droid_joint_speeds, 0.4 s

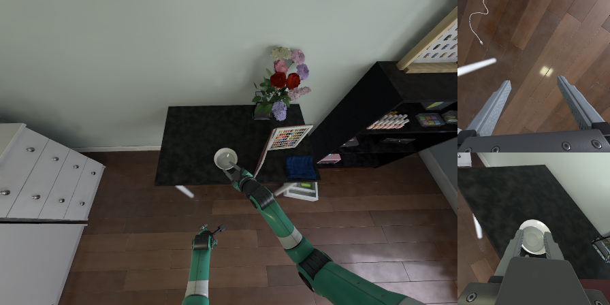R joints -8 2 96 0 -45 -25, 469 -136 954, 79 11 -60, 37 -87 34, 35. L joints -24 11 44 1 -50 125, 262 77 711, 8 -6 -100, -98 -20 -7, 80. Torso joints 409. Camera 254 -28 1624, 38 -19 -90, -45 -89 0

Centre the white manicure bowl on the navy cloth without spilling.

[0.00, 0.00, 0.01, 0.00, -0.01, 0.00, 0.57, 0.00, -0.02, 0.05, 0.00, -0.03, 0.00, 0.00, -0.092]
